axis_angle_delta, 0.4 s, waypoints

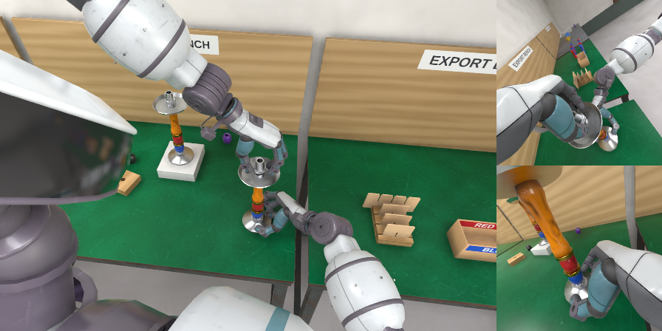R 604 -26 21, -28 72 -64, 93 37 1, 38, tips 22 18 142, 22 98 144, 9 54 93. L 599 -26 253, 1 -1 -100, -44 90 -1, 33, tips 21 -31 154, 33 -85 154, 9 -85 155. Base. Camera 56 -215 865, 64 26 -73, 39 -92 1

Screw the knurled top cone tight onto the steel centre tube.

right position: -0.1 0.1 -0.9; rotation: -0.59 0.81 -0.01 1.0; gripper: 3.7; thumb: -0.4 0.1 0.0; index: -0.2 -0.1 0.0; middle: 0.0 0.0 0.0
left position: 0.2 0.1 -0.1; rotation: -0.01 0.05 1.00 7.2; gripper: 3.3; thumb: 0.0 0.0 0.0; middle: 0.0 0.0 0.0
base: 0.0 0.0 0.0
